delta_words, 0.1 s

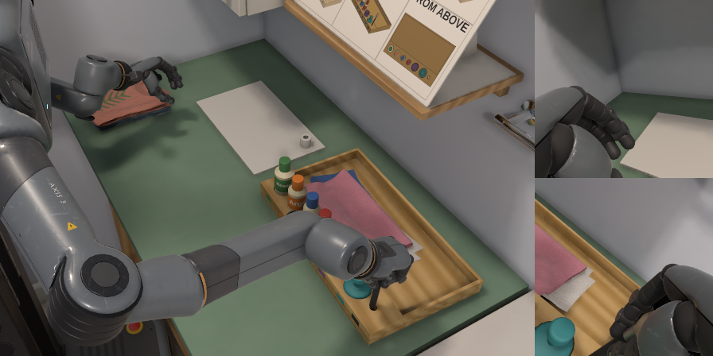R 187 865 651, 6 100 8, 84 -9 54, 2, tips 17 37 124, 24 57 124, 6 53 125, -14 43 56. L -234 855 1201, 53 84 11, -21 26 -94, 30, tips 17 -23 124, 26 -70 125, 6 -71 124, -13 -40 67. Camera 991, -1 69 72, 100 1 0

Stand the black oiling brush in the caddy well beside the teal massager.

R left 1 down 11 near 1 tipaway 0 close 2t502508498i499493498m500498499r500500500 L right 1 open 1t500501500i500500500m500499500r500500500
